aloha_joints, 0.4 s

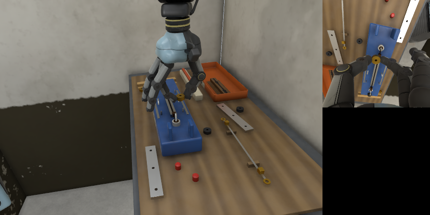R joints 56 37 58 116 -41 51 -127, 615 -103 163, 0 0 -100, -88 47 0, 19, tips 0 -23 175, 30 96 176, 0 19 178, -30 95 176. Torso joints 497. Camera 195 -492 455, 57 65 -50, 72 -69 -7
[0.969, 0.651, 1.015, 2.020, -0.720, 0.886, -2.208, 0.12, 0.000, -0.023, 0.175, 0.030, 0.096, 0.176, 0.000, 0.019, 0.178, -0.030, 0.095, 0.176, 0.497]

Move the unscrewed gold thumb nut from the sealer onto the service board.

[0.796, 0.631, 0.815, 1.899, -0.588, 0.872, -1.634, 0.02, 0.000, -0.015, 0.173, 0.030, 0.095, 0.176, 0.000, 0.006, 0.173, -0.030, 0.094, 0.176, 0.497]
